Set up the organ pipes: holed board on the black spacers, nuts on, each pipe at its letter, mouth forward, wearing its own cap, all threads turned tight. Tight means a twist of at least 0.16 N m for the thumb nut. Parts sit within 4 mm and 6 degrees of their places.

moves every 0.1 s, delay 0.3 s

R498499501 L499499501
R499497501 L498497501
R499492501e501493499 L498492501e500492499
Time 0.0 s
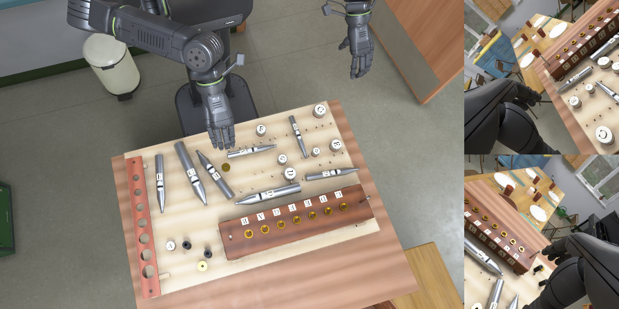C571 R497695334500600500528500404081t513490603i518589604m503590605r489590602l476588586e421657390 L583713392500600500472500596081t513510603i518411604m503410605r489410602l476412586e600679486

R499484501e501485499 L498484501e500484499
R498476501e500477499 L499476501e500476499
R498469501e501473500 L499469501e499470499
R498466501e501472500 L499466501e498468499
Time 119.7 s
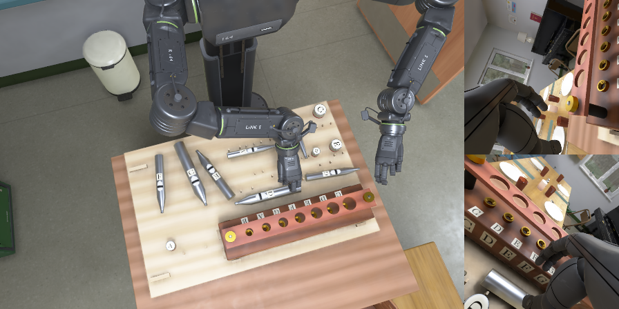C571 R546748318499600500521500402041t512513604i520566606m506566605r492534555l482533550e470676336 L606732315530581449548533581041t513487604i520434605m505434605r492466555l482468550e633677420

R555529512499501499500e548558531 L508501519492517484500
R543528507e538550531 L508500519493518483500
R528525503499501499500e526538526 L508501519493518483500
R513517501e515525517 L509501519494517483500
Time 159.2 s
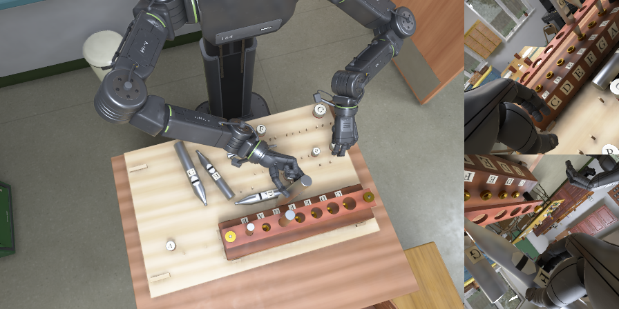C571 R541714297532501405592523531022t512522605i520556606m505557605r491536547l482535543e441665339 L579748340503599484496516599024t512479605i520442606m505443605r492467555l482468550e624720428

R512506484502511488500
R505504491
R501502496500503496500
hold
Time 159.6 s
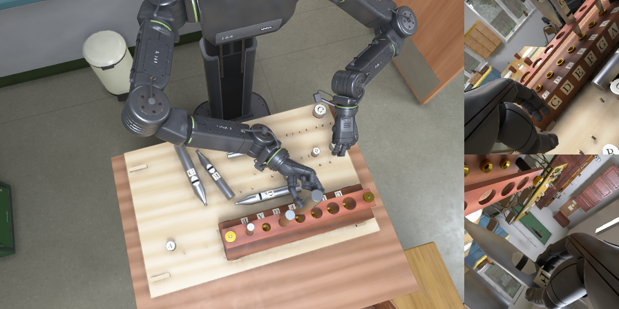C571 R549715290514500401599505514022t512522605i520556606m505557605r491536547l482535543e452676335 L579748340503599484496516599024t512479605i520442606m505443605r492467555l482468550e625719428

R499499501
hold
hold
hold
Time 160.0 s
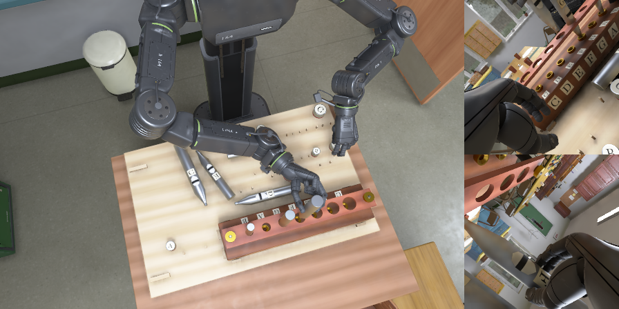C571 R549716288510500400600500510022t512522605i520556606m505557605r491536547l482535543e455680335 L579748340503599484496516599024t512479605i520442606m505443605r492467555l482468550e625719428

hold
R498499501 L497500500
hold
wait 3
R498507500501500499500
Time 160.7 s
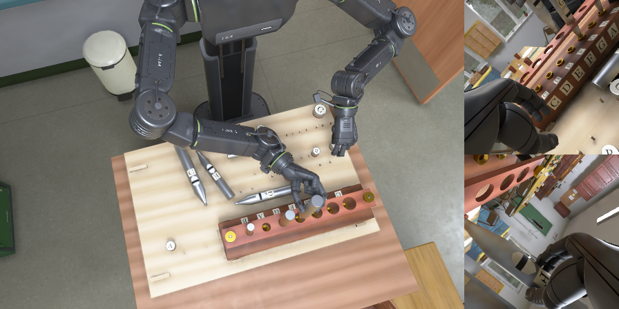C571 R549716288510500401599500510022t512522605i520556606m505557605r491536547l482535543e455680335 L578748340503599484496516599024t512479605i520442606m505443605r492467555l482468550e624719428

R498515499502501499500
R498524499502501498500e506516500
R498529500
R499529501
R499527501
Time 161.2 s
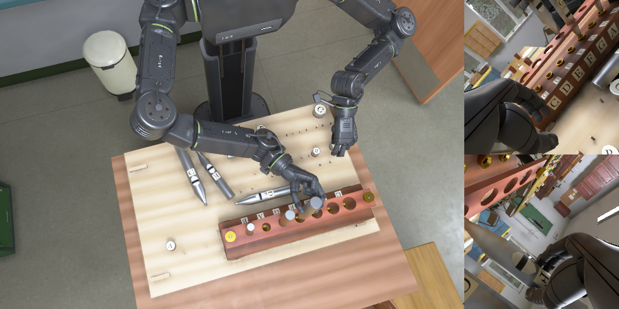C571 R549719287510501400600499510022t512522605i520556606m505557605r491536547l482535543e455682335 L578748340503599484496516599024t512479605i520442606m505443605r492467555l482468550e624719428

R499523501
R498519501
R498515502
R499511501
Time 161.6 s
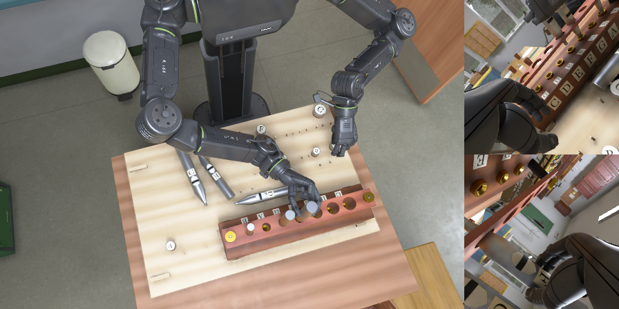C571 R549729287509502400600498509022t512522605i520556606m505557605r491536547l482535543e457688335 L578748340503599484496516599024t512479605i520442606m505443605r492467555l482468550e624720428

R499507501
hold
hold
hold
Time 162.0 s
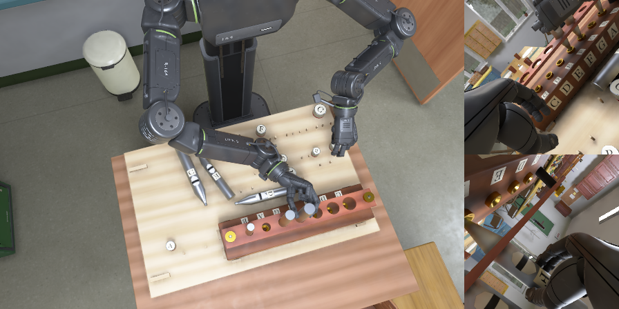C571 R549734287509502400600498509022t512522605i520556606m505557605r491536547l482535543e458693336 L578748340503599484496516599024t512479605i520442606m505443605r492467555l482468550e624720428

Rt501510498i499494499m500496499
Rt501500500i500499500m500499500
Rt500499500i500501500m500501500
Rt500499500i500502500m500502500
Rt500499500i500503500m500503500
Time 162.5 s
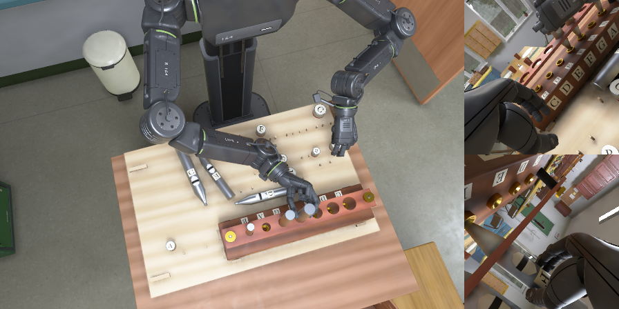C571 R549735287509501400600498509023t512521605i520556606m505557605r491536547l482535543e458693336 L578748340503599484496516599024t512479605i520442606m505443605r492467555l482468550e624720428

Rt500498500i500503500m500503500
Rt501497500i500504500m500503500r500500502l500499503
Rr500499503
Rr500498506l500498505
Rl500500503
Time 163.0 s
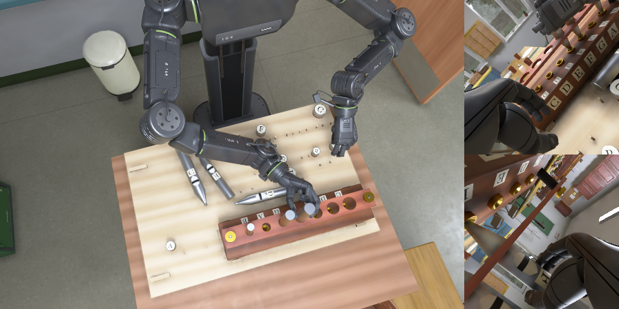C571 R549735287509502400600498509029t512518605i520560606m505560606r491536547l482535543e458694336 L578748340503599484496516599024t512479605i520442606m505443605r492467555l482468550e624720428

Rr500500503l500500502
Rr500500502l500500501
Rr500500502l500500501
hold
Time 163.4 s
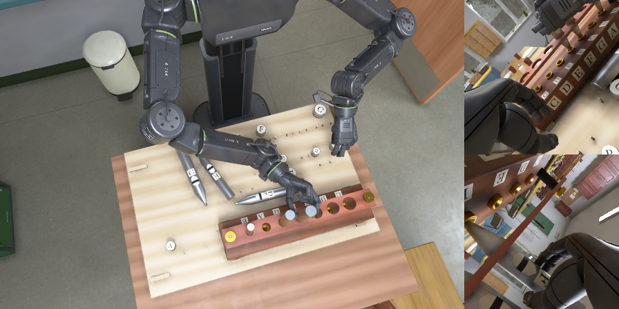C571 R549735287509502400600498509033t512516605i520562606m505562606r492534553l482534547e458694336 L578748340503599484496516599024t512479605i520442606m505443605r492467555l482468550e624720428

Rl501500501
Rr500500501
R499499503 Lt500502500i500498499m500497500
R498499510e501497500 Lt500507500i500492499m500492500
R497499519501500500500l500499501e499497500 Lt500511500i500489500m500488500
R496499525502502502500e499496500
R495499527504504505500e502494499
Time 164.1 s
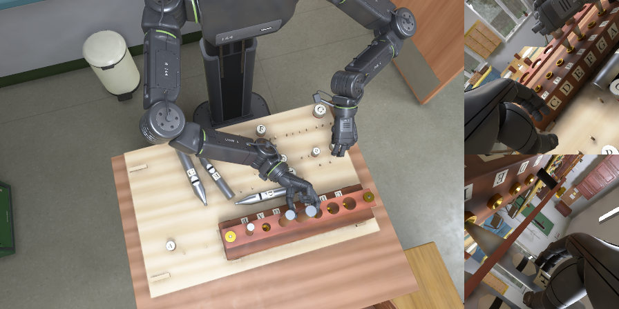C571 R549735288509502400600498509033t512516605i520562606m505562606r492534555l482533549e458693336 L578748340503599484496516599027t512480605i520441605m506441605r492467555l482468550e624720428

R493499524507508509500
R491501520510510512500 L499499501
R488502517512512514500
R486503515513513515500
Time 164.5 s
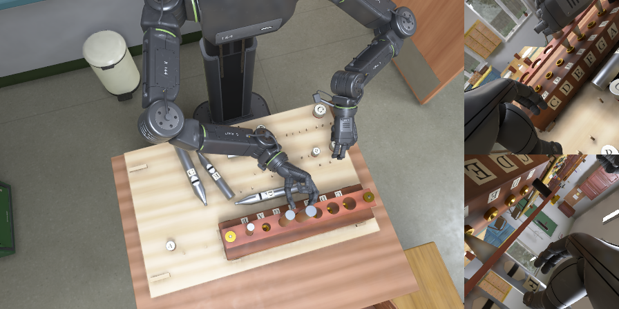C571 R548735295506505400600501506033t512516605i520562606m505562606r492534556l482533550e457692336 L578748340503599484496516599047t512490605i520431606m506430605r492467555l482468550e624719428

R484504515514512516500
R483504514514512516500
R481505513515512515500e508483499
R480506513515511515500
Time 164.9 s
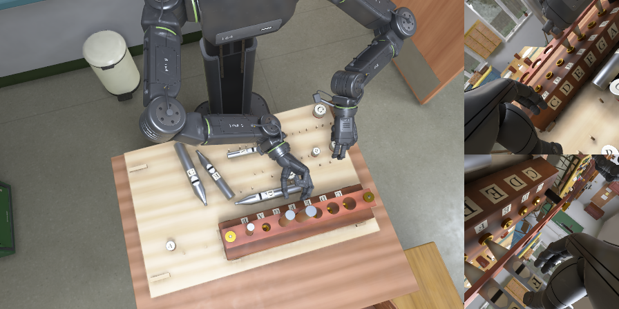C571 R543736300491518402598517494033t512516605i520562606m505562606r492534556l482532550e459687335 L578748340503599484496516599047t512490605i520431606m506430605r492467555l482468550e624720428

R478506513516511515500
R477507513517510514500e505481501
R476507512518509513500e505474501 Le500498500
R474508512519508512500e504470502
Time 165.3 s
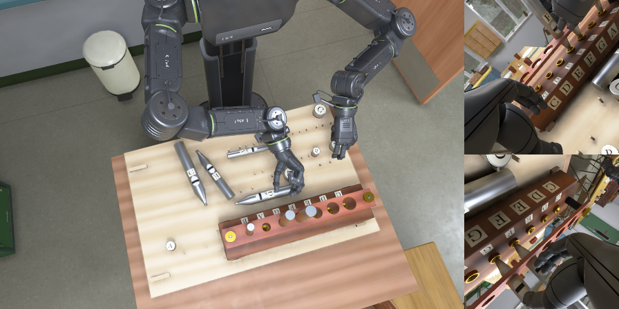C571 R537739305474531408592536486033t512516605i520562606m505562606r492534556l482532550e461682335 L578748340503599484496516599047t512490605i520431606m506430605r492467555l482468550e624720428

R472508512520507511500e498475502
R470510512521506510500e492483502
R469510512523505508500e483491501
R468510512523503506500
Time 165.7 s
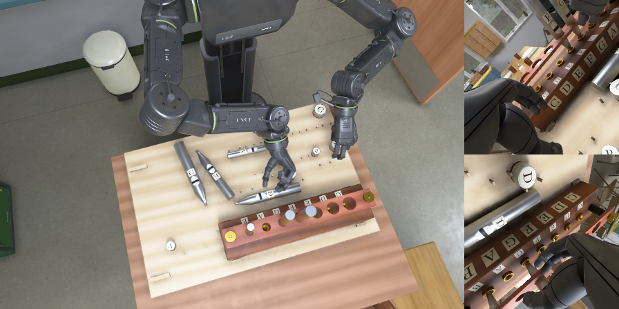C571 R528742309460543419584553487033t512516605i520562606m505562606r492534556l482532550e463674336 L578748340503599484496516599047t512490605i520431606m506430605r492467555l482468550e624719428

R467511512524501504500e467505500
R466512513524499501500e462508502
R467512512524497498500e457510504
R467513511523496496500
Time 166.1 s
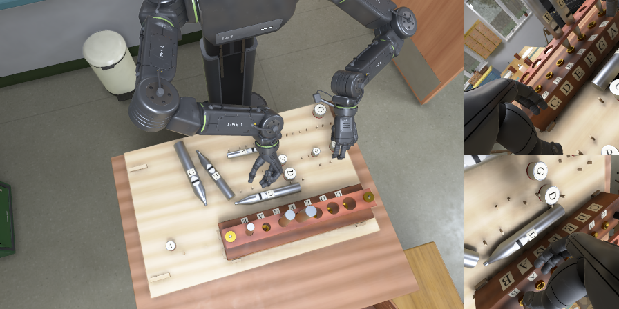C571 R518746313451557434577563498033t512516605i520562606m505562606r492534556l482532550e458669336 L578748340503599484496516599047t512490605i520431606m506430605r492467555l482468550e624719428

R469512510522495494500
R470512509522494492500
R471511509521494490500
R472512508520493489500
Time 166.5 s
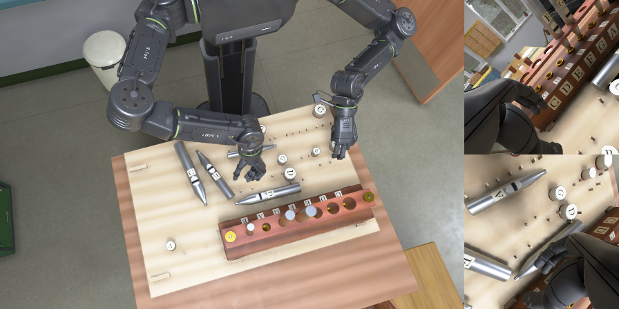C571 R507751317455574451578560518033t512516605i520562606m505562606r492534556l482532550e444672337 L578748340503599484496516599047t512490605i520431606m506430605r492467555l482468550e625720428

R474512508519493488500
R476512507519493486500
R477512506518493485500
R478513505517492485500
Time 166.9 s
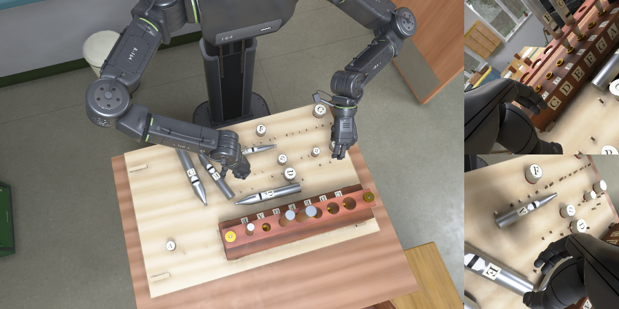C571 R498755321467589467581544537033t512516605i520562606m505562606r492534556l482532550e430677340 L578748340503599484496516599047t512490605i520431606m506430605r492467555l482468550e625720428

R480514505516492485500
R483515504515493485500
R488513503512494487500
R493510502509495490500
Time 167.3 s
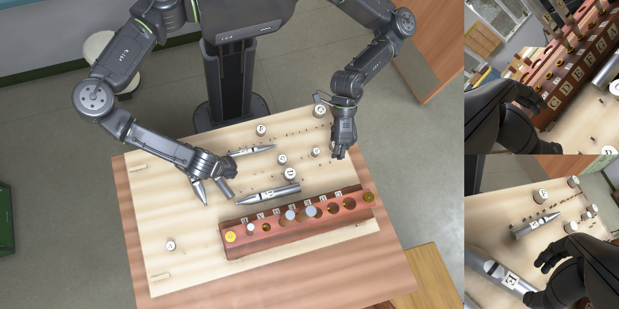C571 R491760323484598485583521552033t512516605i520562606m505562606r492534556l482532550e419684345 L578748340503599484496516599047t512490605i520431606m506430605r492467555l482468550e625720428

R497506501
hold
hold
hold
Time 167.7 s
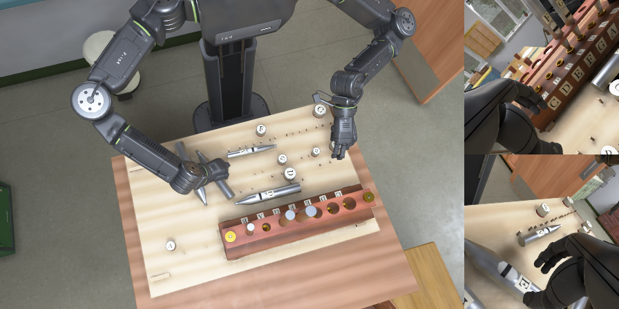C571 R487764324499600499581502559033t512516605i520562606m505562606r492534556l482532550e416691348 L578748340503599484496516599047t512490605i520431606m506430605r492467555l482468550e625720428

hold
hold
hold
R501499501
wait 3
R500503501t500499500i500501500m500502500e503498498
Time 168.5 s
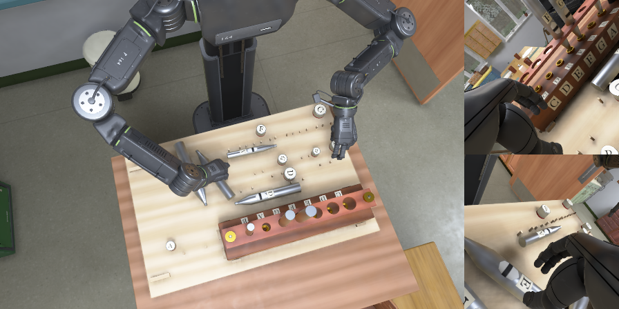C571 R488765324500600500580500559033t512516605i520562606m505562606r492534556l482532550e416692348 L578748340503599484496516599047t512490605i520431606m506430605r492467555l482468550e625720428

R500507501501500500500t500494500i500506500m500506500
R501510501
R501511501
hold
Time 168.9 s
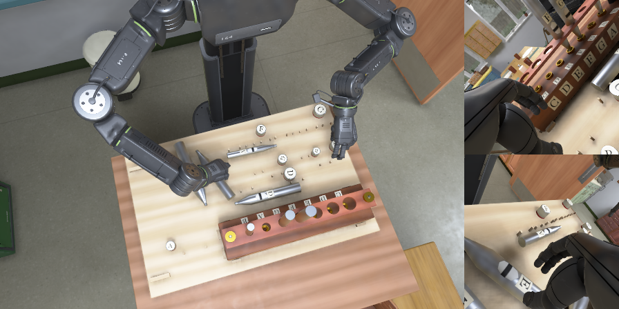C571 R488765324500600499580500559034t512516605i520563606m505562606r492534556l482532550e416692348 L578748340503599484496516599047t512490605i520431606m506430605r492467555l482468550e625720428

R500505501
R500510502
R500517502
R500520501
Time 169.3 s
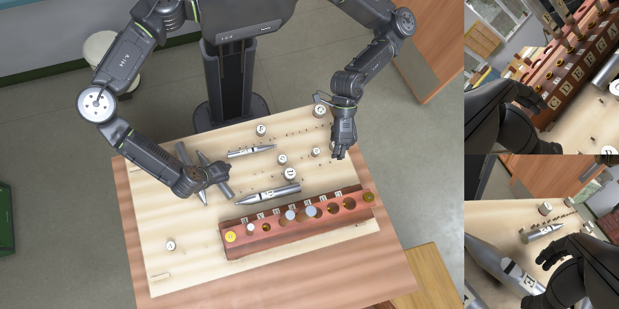C571 R488769324500600501580500559045t512511605i520568606m506568606r492534556l482532550e418693347 L578748340503599484496516599047t512490605i520431606m506430605r492467555l482468550e624720428

R500518501
R500512501
hold
hold
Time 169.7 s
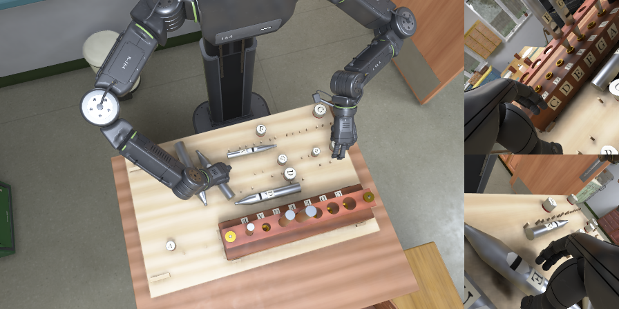C571 R488774324500600501580500559045t512511605i520568606m506568606r492534556l482532550e419695347 L578748340503599484496516599047t512490605i520431606m506430605r492467555l482468550e624720428

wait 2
Rt500507500i500495500m500494500
hold
Ri500494500m500494500
Rt500505500i500493500m500494500
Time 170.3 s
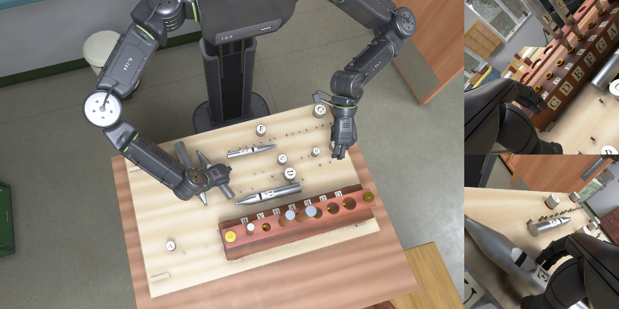C571 R488776324500600500580500559045t512511605i520568606m506568606r492534556l482532550e420697347 L578748340503599484496516599047t512490605i520431606m506430605r492467555l482468550e624720428

Rt500505500i500492500m500494500
Rt500505500i500492500m500494500
Rt500503499i500496499m500498499
Rt501511497i499495498m500496498r500500499l500501499
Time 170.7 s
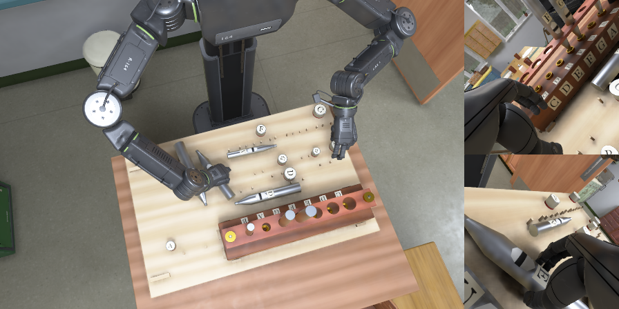C571 R488776324500600500580500559031t512518605i520561606m505561606r492534556l482532550e420697347 L578748340503599484496516599047t512490605i520431606m506430605r492467555l482468550e624720428

Rt502519495i499492497m499493497r500500497l501500498
Rt502521494i499491497m499492497
Ri499490498m499491497l501500498
Rm500491497r500500498l501500498
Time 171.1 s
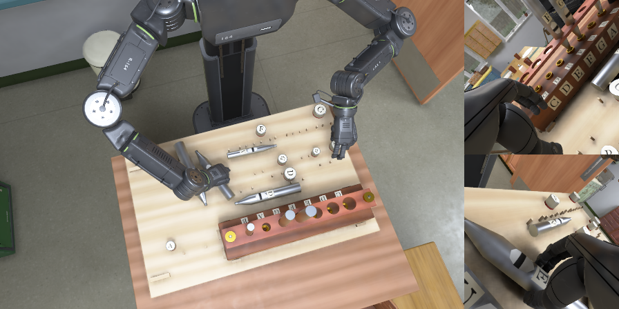C571 R488776324500600500580500559027t512518605i520557606m506558606r492534555l482533550e420697347 L578748340503599484496516599047t512490605i520431606m506430605r492467555l482468550e624720428

Ri498490497r500500498
Ri498489497r500500498l500500498
hold
Rt502519495r500500498l500500498
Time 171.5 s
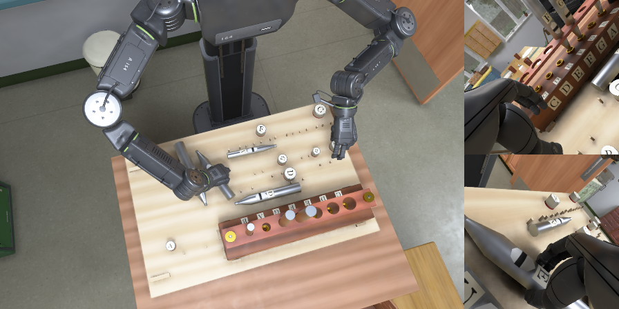C571 R488777324500600500580500559025t512520604i520558606m505558605r492534552l483533547e420697347 L578748340503599484496516599047t512490605i520431606m506430605r492467555l482468550e624720428

R500497501
R500491501
R500482501i499490497r500501498l500501499
R501475501498501499500
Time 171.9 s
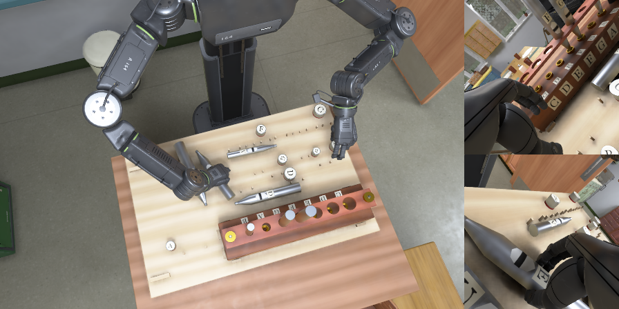C571 R488776324500600500580500559025t512519604i520557606m505558605r492533550l482533545e420697347 L578748340503599484496516599047t512490605i520431606m506430605r492467555l482468550e624720428

R503469501496502497500e490483503
R511464500490502495500
R519461499485503493500
R527460497482504491500
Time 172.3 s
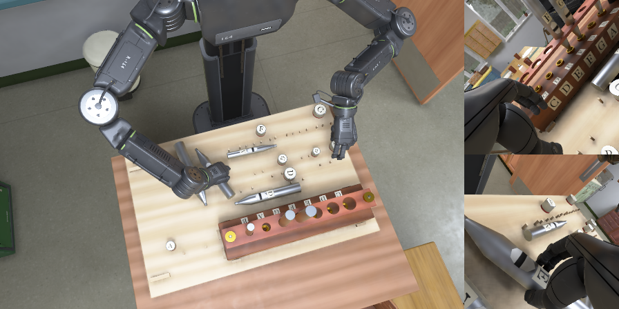C571 R489771324500600499581500559025t512519604i520557605m505558605r492534548l482534544e418695347 L578748340503599484496516599047t512490605i520431606m506430605r492467555l482468550e624720428

R531460496480504490500
R534462495479504490500
R535463494479504490500
R536464493479504490500e507482494
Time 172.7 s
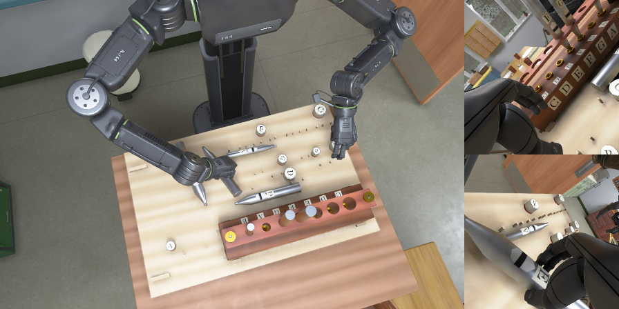C571 R495758322508598482583503556025t512519604i520557605m506558605r492534548l482534544e414688349 L578748340503599484496516599047t512490605i520431606m506430605r492467555l482468550e624719428

R537465493479504490500e510483492
R538466493479503490500
R538466492479503489500
R539467492479503489500
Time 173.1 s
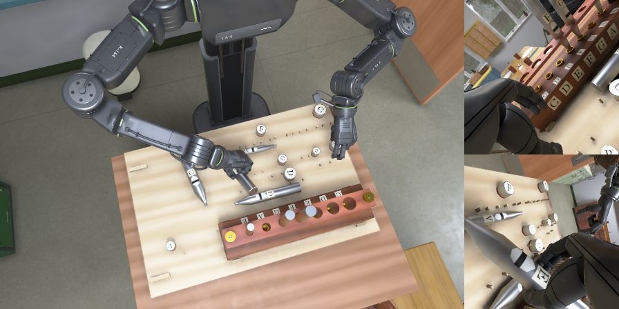C571 R507746319517589459586507550025t512519604i520557605m506558605r492534548l482534544e414683349 L578748340503599484496516599047t512490605i520431606m506430605r492467555l482468550e624719428

R538468491479504489500
R539469490479504489500
R540470488478504489500
R540471486478504489500
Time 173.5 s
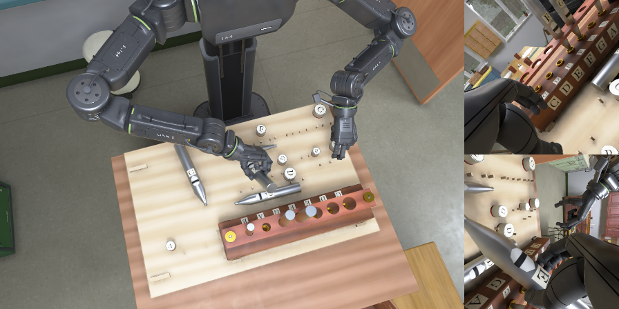C571 R521734315525574438589508545025t513519604i520557605m506558605r492534548l482534544e419680346 L578748340503599484496516599047t512490605i520431606m506430605r492467555l482468550e624719428

R540472484478505489500
R540474483479505490500
R540476481479505490500
R540480479478505490500
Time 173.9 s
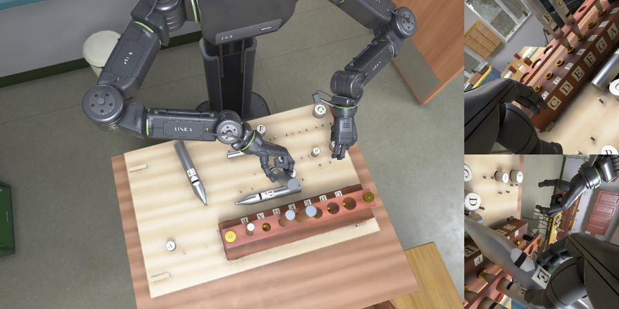C571 R535724310530554421592507540025t513519604i520557605m506558605r492534548l482534544e426686342 L578748340503599484496516599047t512490605i520431606m506430605r492467555l482468550e624719428

R540483475478505490500
R538490471478504490500
R534497469479504490500
R524505472483504492500
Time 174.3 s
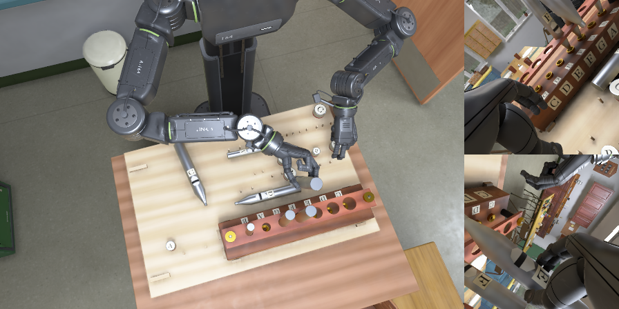C571 R549715303531530410594505533025t513519604i520557605m506558605r492534548l482534544e438695339 L578748340503599484496516599047t512490605i520431606m506430605r492467555l482468550e624719428

R514509478487503494500
R505508486
hold
hold
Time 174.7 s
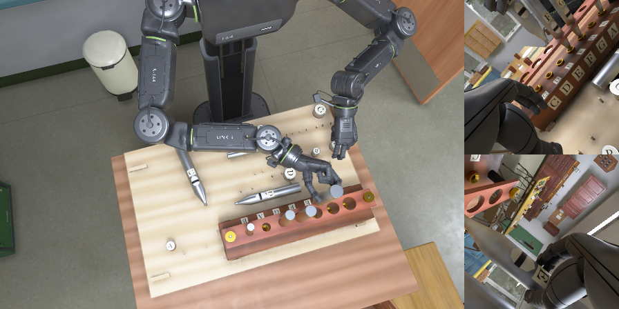C571 R560713294529506404596501529025t513519604i520557605m506558605r492534548l482534544e451707340 L578748340503599484496516599047t512490605i520431606m506430605r492467555l482468550e624719428

R498501500
hold
hold
hold
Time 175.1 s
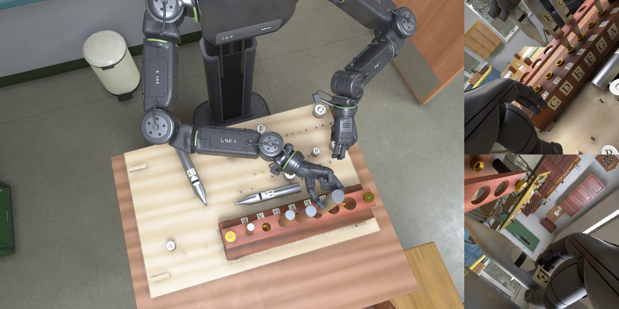C571 R561715291528501404596500528025t513519604i520557605m506557605r492534548l482534544e453712342 L578748340503599484496516599047t512490605i520431606m506430605r492467555l482468550e624719428

hold
R498499501
R497499501
hold
R498499501
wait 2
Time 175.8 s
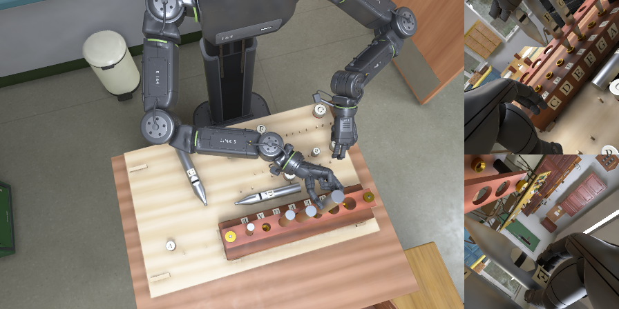C571 R561715291528501404596500528025t513519604i520557605m506557605r492534548l482534544e453713342 L578748340503599484496516599047t512490605i520431606m506430605r492467555l482468550e624719428

R500506501499503500500
R501515501499504500500
R501524502499505500500
R500529501e508520511
R499529501e506519511
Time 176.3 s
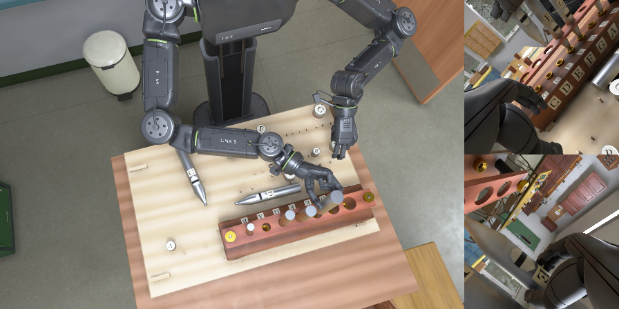C571 R561716291526501404596500526025t513519604i520557605m506557605r492534548l482534544e453713342 L578748340503599484496516599047t512490605i520431606m506430605r492467555l482468550e624719428

R499527501e505517510
R499524502
R499520502
R499515501
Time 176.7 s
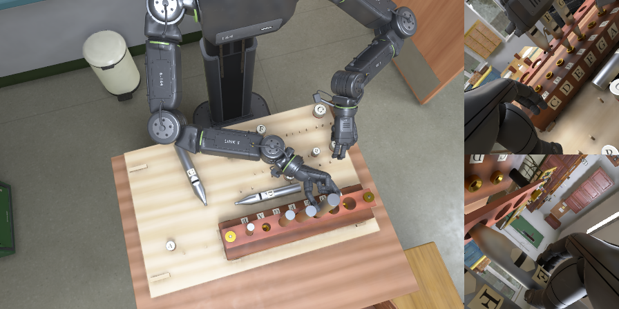C571 R561726291523500403597501523025t513519604i520557605m506557605r492534548l482534544e456720346 L578748340503599484496516599047t512490605i520431606m506430605r492467555l482468550e624719428

R498511501
R498507501
hold
hold
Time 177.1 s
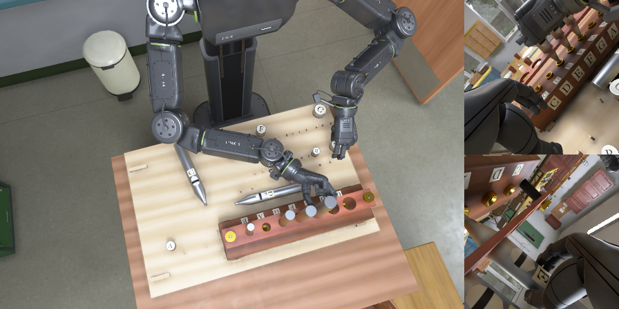C571 R561732291523500403597501523025t513519604i520557605m506557605r492534548l482534544e457725349 L578748340503599484496516599047t512490605i520431606m506430605r492467555l482468550e624719428

hold
Rt501515497i499493499m500494498r500501499
Rt500505499i500498499m500498499r500501500
Rt500499500i500501500m500501500r500499500
Ri500501500m500501500r500499500
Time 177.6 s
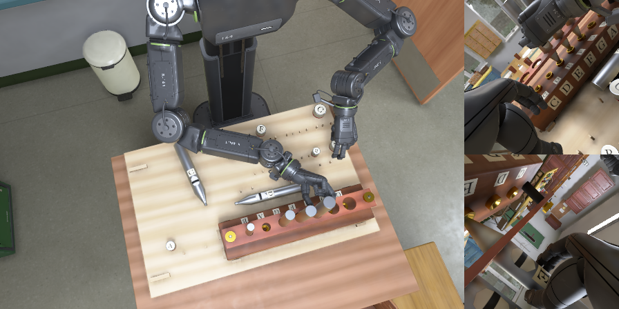C571 R561734291523500403597501523025t512519604i520557605m505557605r492534548l482534544e457726350 L578748340503599484496516599047t512490605i520431606m506430605r492467555l482468550e624719428

Rt501498500i500502500m500502500
Rt501498500i500502500m500502500
Rt501496500i500504500m500504500
Rt500498500r500500501l500500501
Rr500500503l500499503
Rr500499503
